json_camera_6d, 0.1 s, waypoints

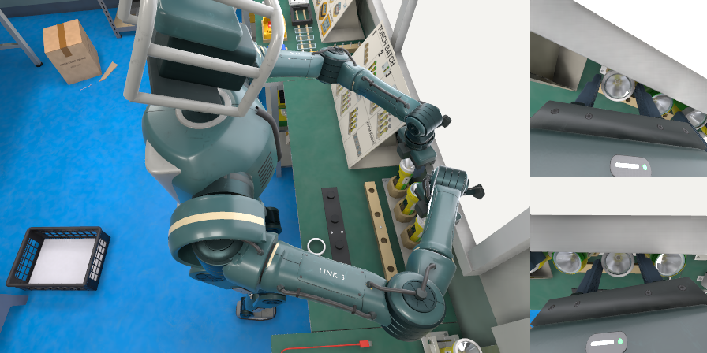R 424 109 881, 23 46 86, 28 81 -51, 60. L 416 -36 970, 23 46 86, 28 82 -51, 59. Base. Camera 1007, -7 -51 -86
{"right": {"position": [0.424, 0.109, 0.881], "rotation": [0.932, -0.358, -0.052, 0.283, 0.811, -0.512], "gripper": 0.060}, "left": {"position": [0.416, -0.036, 0.970], "rotation": [0.934, -0.353, -0.059, 0.276, 0.816, -0.507], "gripper": 0.059}, "base": [0.000, 0.000, 0.000]}

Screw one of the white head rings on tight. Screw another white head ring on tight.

{"right": {"position": [0.424, 0.108, 0.881], "rotation": [0.908, -0.419, -0.013, 0.356, 0.787, -0.503], "gripper": 0.052}, "left": {"position": [0.416, -0.037, 0.970], "rotation": [0.909, -0.416, -0.024, 0.350, 0.794, -0.498], "gripper": 0.052}, "base": [0.000, 0.000, 0.000]}
